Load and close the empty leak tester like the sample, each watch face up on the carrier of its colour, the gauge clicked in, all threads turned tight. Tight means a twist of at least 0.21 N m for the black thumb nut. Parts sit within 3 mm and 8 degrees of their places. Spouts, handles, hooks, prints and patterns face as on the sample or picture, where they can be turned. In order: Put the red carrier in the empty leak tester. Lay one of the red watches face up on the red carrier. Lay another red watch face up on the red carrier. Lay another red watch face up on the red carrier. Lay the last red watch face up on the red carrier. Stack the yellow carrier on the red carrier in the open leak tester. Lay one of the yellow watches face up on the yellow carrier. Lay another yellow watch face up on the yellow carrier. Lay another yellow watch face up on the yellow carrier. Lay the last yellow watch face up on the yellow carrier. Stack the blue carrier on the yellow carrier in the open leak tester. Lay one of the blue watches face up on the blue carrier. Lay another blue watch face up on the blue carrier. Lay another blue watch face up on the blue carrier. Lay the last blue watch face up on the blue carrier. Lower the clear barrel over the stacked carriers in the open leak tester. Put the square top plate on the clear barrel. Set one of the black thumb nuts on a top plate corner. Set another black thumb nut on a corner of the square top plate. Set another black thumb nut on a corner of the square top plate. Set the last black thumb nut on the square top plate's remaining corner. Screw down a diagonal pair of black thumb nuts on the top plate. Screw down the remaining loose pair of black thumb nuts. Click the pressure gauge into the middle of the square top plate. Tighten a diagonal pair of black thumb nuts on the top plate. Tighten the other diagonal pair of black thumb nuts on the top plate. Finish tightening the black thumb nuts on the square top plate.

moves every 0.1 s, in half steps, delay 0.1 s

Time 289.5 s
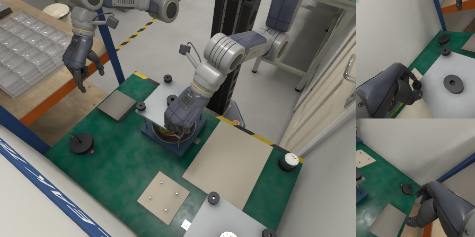C557 R431627370506600496451499413045t515506625i515590626m506544575r490540566l478539560e485611446 L499631329500600499580501561017t515474624i514428626m507455563r490458556l478458551e571613393

R598498521501480503500t500511499i500493500m500500498r500500499l500500499 Lt500509500i501497499m500501504r500501502l500501501
R598498521501480503500t500503500i500496500m500500499r499500500l501500500 Lt500515500i502491499m500502507r500501506l501502505
R596500521502480501500i500498500 Li502491499m500502507r500501506l500501504
R596500521502480501500i500499500m500500501 Li501493499m499500506r500501503l501502504
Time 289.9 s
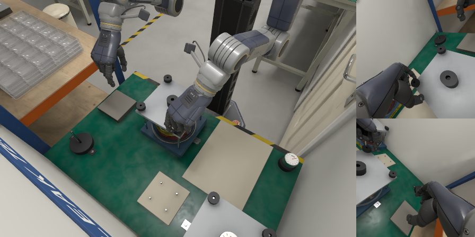C557 R452626375504600497465499406038t515512624i515585626m506544573r490540566l479539559e489614458 L500632331499600500582501558034t515486624i515418625m507457568r490459560l478460554e572613394

R596500521501480503500i500499500 Lt500502500i500499500m499499505r500500502l501502503
R596500521501482503500 Lr500500502l501501504
R596500521502482501500 Lm500500502r500500502
R596500521500480500500 Li499501500r500500502
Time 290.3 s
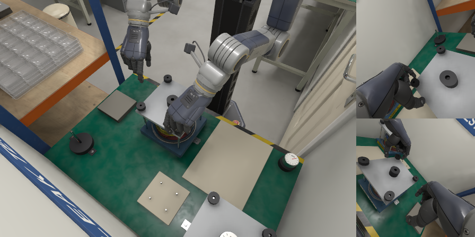C557 R473626379502600499478499402039t515509625i515584626m506544574r490540566l479539560e490613470 L500632331499600500582500558040t515491624i516415625m506456574r490459564l479461558e572613394

R596500521499478502500 Lr500500502
R583506519501480503500
R567514517501482503500
R543520510502486501500
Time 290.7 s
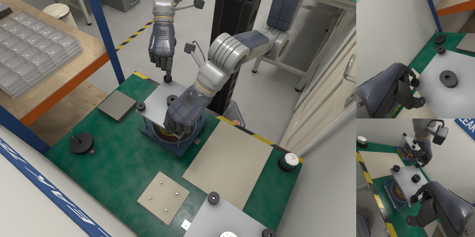C557 R492627383500600499494499400039t515509625i515584626m506544574r490540566l479539560e489612478 L500632331499600500582500558040t515491624i515415625m506457574r490460566l479461559e572613394

R517526505502490501500
R492518499500494500500 L508498512
R472504494 L516498527
R468498493 L519498530
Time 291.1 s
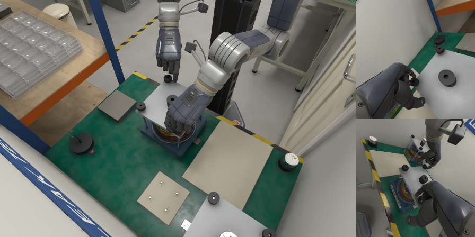C557 R494632384500600500500500400039t515509625i515584626m506544574r490540566l479539560e488612480 L501632332499600500582501558040t515491624i515414625m506457574r490460566l479461559e572613395

R471498496 L516498527i501504500
R469500501 L520500520i501509501
R470500509 L526500509i500511501
R477500518i497493500 L529500498i499512501
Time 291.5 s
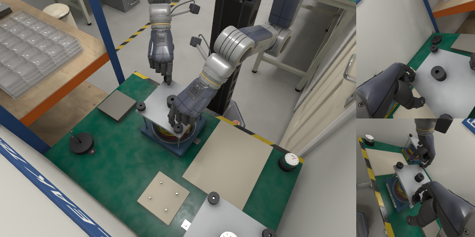C557 R488632382500600500501500400043t515509625i516590625m506544574r490540566l479539560e489612479 L504632337499600500582501557042t515491624i517410625m506457574r490460566l479461559e575614400

R485500524i498491500 L530498487i498510500
R498500525i499489500 L526500476
R511500525i501489500 L516500470i497501500
R523500521i503490500 L502500470i496496500
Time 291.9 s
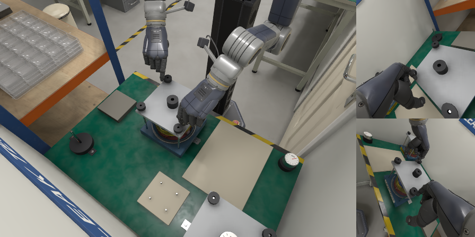C557 R485631387500600500499500400041t515509625i512587625m506544574r490540566l479539560e490611482 L509631335499600500582501557035t515491624i517425625m506457574r490460566l479461559e576614402

R533500515i503492500e487496519 L492500473i496492500
R535500505 L484500482i497488500
R530502491i502502501 L477502492i498486500
R521502483i501504501 L472502503i499485500
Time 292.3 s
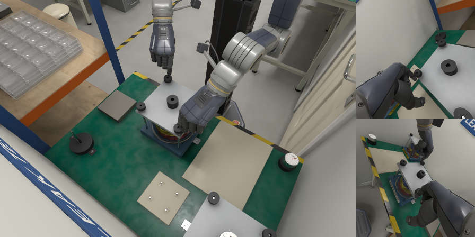C557 R491631389500600500500500400036t515509625i515576625m506544574r490540566l479539560e488610486 L508631330499600500581501558035t515490624i514425625m506457574r490460566l479461559e574613398

R512500479i500506501 L470500518i500487499
R500498480i500507500 L476500529
R491498485i499507500 L485498533i502499500
R483498490i499507499 L497498531i503503501
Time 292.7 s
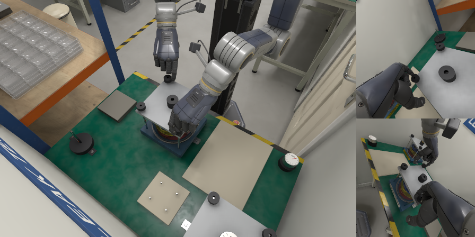C557 R493632384500600500501500400037t515509625i517579626m506544574r490540566l479539560e488612481 L503632332500600500581500558044t515490624i512406624m506457574r490460566l479461559e573613397

R475498493i498507499 L507498525i504507501
R468500499i498505499 L517500516i502509501
R468500508 L524500511i501512501
R475500517i497496500 L528500501i499513501
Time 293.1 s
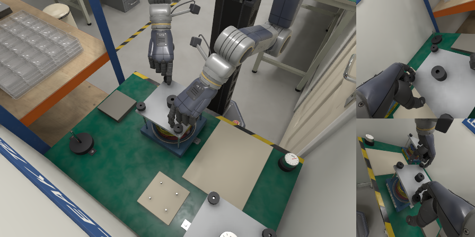C557 R488632382500600500501500400043t515509625i517591625m506544574r490540566l479539560e489612479 L504632337499600500582501557044t515491624i517406624m506457574r490460566l479461559e575614400

R485498524i497493501 L529500489i499514501
R498500525i498491501 L526502476i498511500
R511500525i500490501 L522502466i497506500
R522500520i502490501 L506500466i497499500
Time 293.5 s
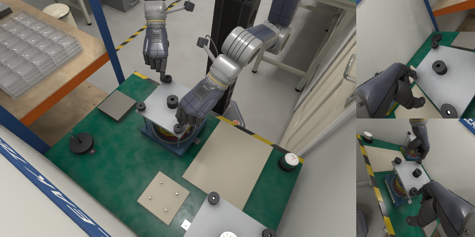C557 R485632387500600499500499400043t515509625i512590625m506544574r490540566l479539560e489611482 L508632335499600500582501557035t515491624i518424625m506457574r490460566l479461559e575614402

R532502516i503489501 L491500472i496494500
R539502506i503491500 L483500484i496490500
R544502495i503497500 L479500493i497485501
R524502491i502503500 L481502498i498482501
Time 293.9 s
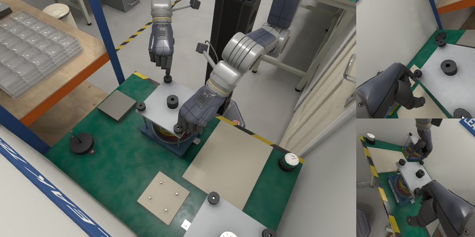C557 R490631389500600499499499400036t515509625i515576625m506544574r490540566l479539560e488610486 L508631330500600500581500558032t515490624i514429624m506457574r490460566l479461559e574613398

R506502496i501504501 L484502502i499482500
Ri500505500 Li500486499
Ri499506500 Li501493499
Ri498507500 Li502499500
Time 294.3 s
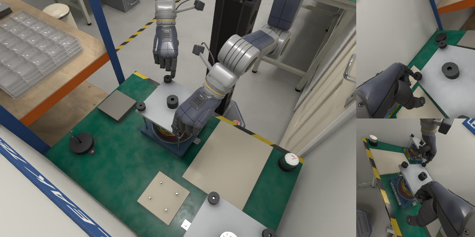C557 R493632387500600500500500400037t515509625i517579626m506544574r490540566l479539560e488611485 L505632330499600500582500558042t515490624i513409625m506457574r490460566l479461559e573613396

Ri498506500 Li502505501
R500498496i498506500 L499498502i502507501
R502498486i498506499 L491500511i502509501
R501498478 L485500520i502509500
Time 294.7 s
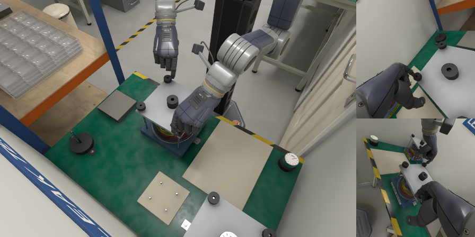C557 R493632387500600500501500400038t515509625i516581626m506544574r490540566l479539560e488611485 L505632330499600500582501558042t515491624i514409625m506457574r490460566l479461559e573613396

R494498480i497507499 L488500527i502510500
R485498485i498506499 L494500533i502511500
R477498492 L503498532i502514500
R472500499i498502500 L513500525i501515500
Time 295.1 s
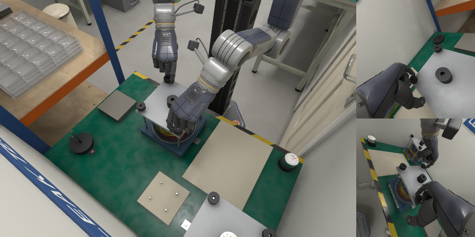C557 R492632383500600500501500400042t515509625i515588625m506544574r490540566l479539560e488612480 L502632334499600500582501558043t515491624i516409625m506457574r490460566l479461559e573613398

R473500506i498499500 L524500515i500515500
R475498511i498495501 L531500503i499511500
R484500517i499493501 L530500491i499505500
R490500522i500491501 L523500484i499500500
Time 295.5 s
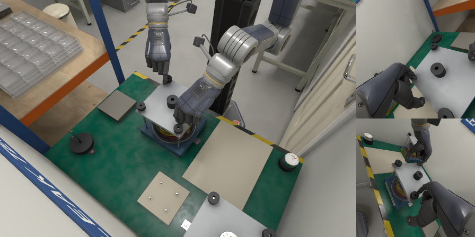C557 R486632383500600500500500400044t515509625i513592625m506544574r490540566l479539560e489612480 L507632337499600500582501557035t515491624i516425625m506457574r490460566l479461559e576614402

R501500527i502490501 L513500481i499493501
R512500527i503489501 L505498478i499491501
R525500522i503487501 L494498478i499489500
R536500512i504488500 L485498480i499487500
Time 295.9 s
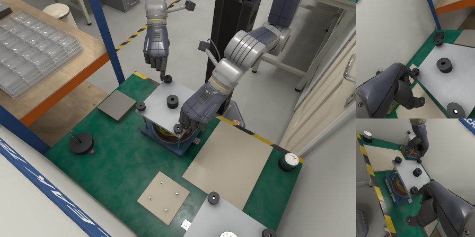C557 R485632388499600500498500400041t515509625i512587625m506544574r490540566l479539560e489611485 L509632332500600500582500558034t515490624i516426626m506457574r490460566l479461559e575614401

R540502498 L477498488i499484500
R528502486i502501500 L472500499i500483500
R515500480i501503500 L470502513i501487499
R504500480i500505500 L474500524
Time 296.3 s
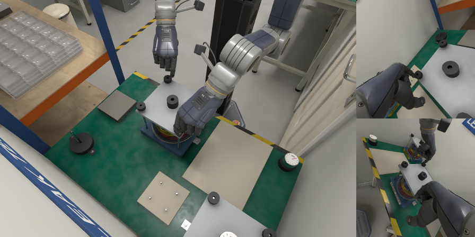C557 R493632387500600500500500400036t515509625i516577625m506544574r490540566l479539560e488611485 L506632330499600500581501558041t515490624i513411625m506457574r490460566l479461559e573613397

R497500483i500507500 L484498530i502499500
R489498486i499509501 L494498528i501503500
R479498488i498509501 L503498523i501506500
R470500493i498508500 L512500518i500508501
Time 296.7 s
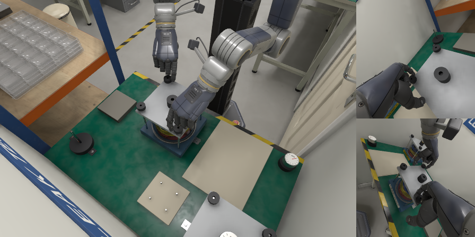C557 R492632383500600500501500400038t515509625i518581626m506544574r490540566l479539560e488612480 L502632335499600500582501558044t515491624i515406624m506457574r490460566l479461559e573613398

R465500504i498505499 L521500512i500509501
R469500515i498499499 L526500505i499511501
R480500522i497495500 L530500496i498513501
R491500525i497492500 L530500482i498513500
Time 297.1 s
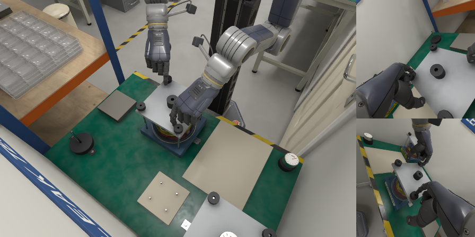C557 R486632383500600500500500400044t515509625i516593625m506544574r490540566l479539560e489612480 L505632337499600500583501556042t515491624i519409625m506457574r490460566l479461559e575614402

R505500524i498490501 L526502470i496511500
R516500523i501489501 L516502463i495504499
R527500518i503489501 L499500467i496497500
R536500512 L487500475i497492500
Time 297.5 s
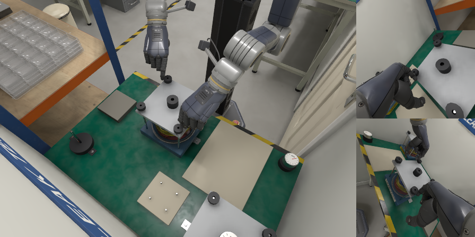C557 R486632388499600499498499400041t515509625i512586625m506544574r490540566l479539560e490611485 L509632333499600500582501557033t515490624i515428625m506457574r490460566l479461559e575614401

R541502501i503495500 L481500487i498488501
R532502488i502502500 L477500498i499485501
R520502480i501505501 L474500510i499484500
R505500478i501506501 L472500523i500486500
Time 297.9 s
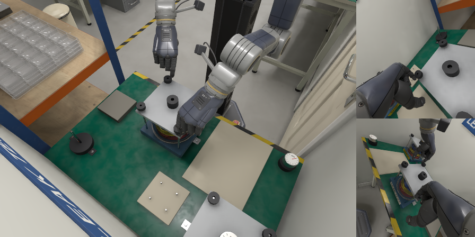C557 R493632387500600500500500400036t515509625i516578625m506544574r490540566l479539560e489611485 L507632329499600500581501559036t515490624i513421625m506457574r490460566l479461559e573613397

R493500482i500505500 L475500533i502492500
R485500489i500504500 L487498534
R478498495i498505500 L501498531i503504500
R472498499i498504500 L512500523i502506500
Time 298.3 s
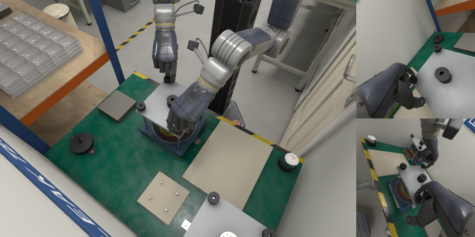C557 R492632383500600500501500400039t515509625i518584626m506544574r490540566l479539560e489612480 L502632335499600500582501558044t515491624i514406625m506457574r490460566l479461559e573613398

R468500503i498500499 L521500512i501509501
R471500511i498496499 L527500503i500511501
R480500522i497493500 L529500493i499512501
R491500526i497491500 L528500482i498512500
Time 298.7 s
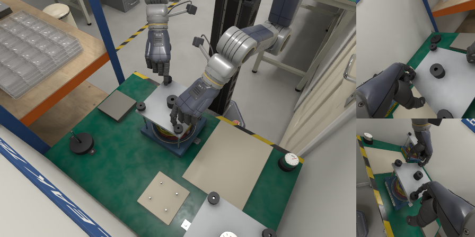C557 R486632383500600500500500400044t515509625i516592625m506544574r490540566l479539560e490612480 L505632338499600500583501556042t515491624i519409625m506457574r490460566l479461559e575614402

R506500527i499489500 L524500471i497510500
R516500523i501489500 L516502463i496504500
R528500517i502490501 L500502465i497497500
R535500511i502493501 L488500473i496492500
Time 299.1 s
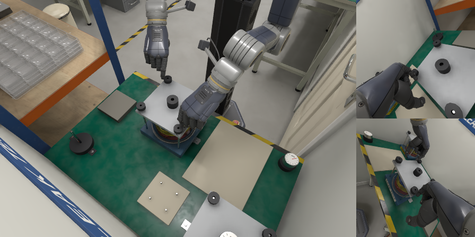C557 R486632388499600500499500400039t515509625i513583624m506544574r490540566l479539560e490611485 L509632333499600500582501557033t515490624i517428625m506457574r490460566l479461559e575614401

R536500498i502500501 L480500485i496487500
R526502492i502504501 L478502495i496483501
R511500494i501505500 L482502501i498481501
R500500500i500505500 Li498482500
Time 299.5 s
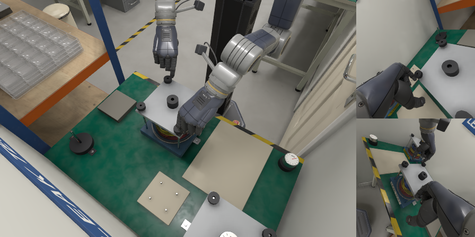C557 R493632388500600500500500400037t515509625i515579626m506544574r490540566l479539560e489611485 L507632329499600500581501558035t515490624i513423625m506457574r490460566l479461559e573613397

Ri500506500 Li500487499
Ri499507500 Li501494499
Ri498507500 Li502501500
Ri498507499 Li502506501
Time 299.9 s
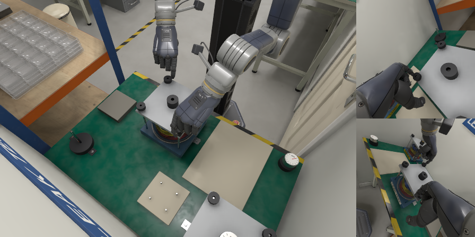C557 R493632388500600500501500400038t515509625i517581626m506544574r490540566l479539560e489611485 L505632330499600500582500558044t515491624i513407624m506457574r490460566l479461559e573613397

R500500491 L494500504i502508501
R502498481i498507499 L487500514i502509501
R498498479i497508499 L486500522i502509500
R491498481 L490498528i503510500
